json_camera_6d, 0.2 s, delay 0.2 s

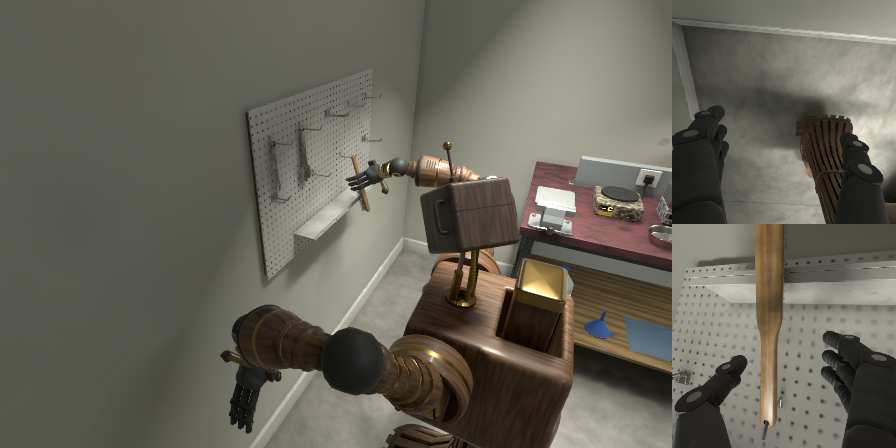R 98 -200 1698, -62 9 78, -62 54 -56, 87, tips 0 -53 145, 23 52 147, 0 52 146, -23 52 147. L -191 440 984, 0 87 50, 47 -44 76, 126, tips 0 76 145, 23 -74 147, 0 -74 147, -23 -74 147. Camera 1750, 0 -87 -50
{"right": {"position": [0.098, -0.200, 1.698], "rotation": [0.472, 0.837, 0.279, -0.625, 0.540, -0.564], "gripper": 0.087, "thumb": [0.000, -0.053, 0.145], "index": [0.023, 0.052, 0.147], "middle": [0.000, 0.052, 0.146], "ring": [-0.023, 0.052, 0.147]}, "left": {"position": [-0.191, 0.440, 0.984], "rotation": [-0.882, -0.233, 0.409, 0.471, -0.443, 0.763], "gripper": 0.126, "thumb": [0.000, 0.076, 0.145], "index": [0.023, -0.074, 0.147], "middle": [0.000, -0.074, 0.147], "ring": [-0.023, -0.074, 0.147]}}

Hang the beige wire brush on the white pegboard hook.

{"right": {"position": [0.126, -0.209, 1.674], "rotation": [0.471, 0.837, 0.278, -0.625, 0.539, -0.565], "gripper": 0.087, "thumb": [0.000, -0.053, 0.145], "index": [0.023, 0.052, 0.146], "middle": [0.000, 0.052, 0.146], "ring": [-0.023, 0.052, 0.146]}, "left": {"position": [-0.190, 0.440, 0.983], "rotation": [-0.882, -0.233, 0.410, 0.471, -0.443, 0.763], "gripper": 0.126, "thumb": [0.000, 0.076, 0.145], "index": [0.023, -0.074, 0.147], "middle": [0.000, -0.074, 0.147], "ring": [-0.023, -0.074, 0.147]}}
